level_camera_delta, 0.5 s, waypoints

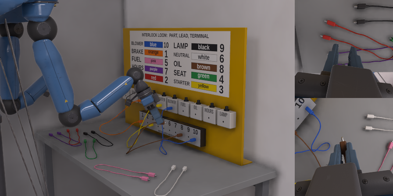R 46 411 1670, 46 89 -3, -6 0 -100, 13. L -444 460 2129, 23 97 10, 41 0 -91, 24. Base. Camera 596, 0 18 98, 100 2 0

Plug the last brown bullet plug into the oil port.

R602490562501431499487 L501500500
